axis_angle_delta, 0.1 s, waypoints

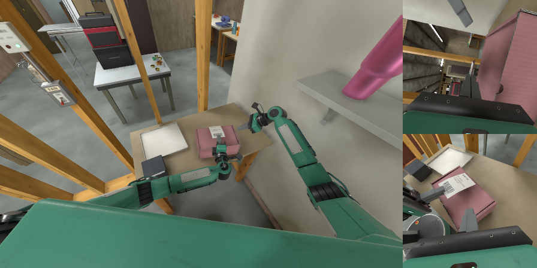R 688 -153 1008, 15 69 -71, 98 -22 -1, 0. L 626 -35 979, 99 13 -5, -5 -1 -100, 0. Base. Head 7 50. Camera 132 7 1590, 64 8 -77, 12 -99 0

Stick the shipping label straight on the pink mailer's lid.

right position: 0.5 3.3 -0.5; rotation: -0.89 -0.40 -0.23 0.1; gripper: 0.0
left position: -0.2 -0.4 -1.9; rotation: -0.22 0.97 -0.05 3.9; gripper: 0.0
base: 0.0 0.0 0.0
head: -0.7 -0.1
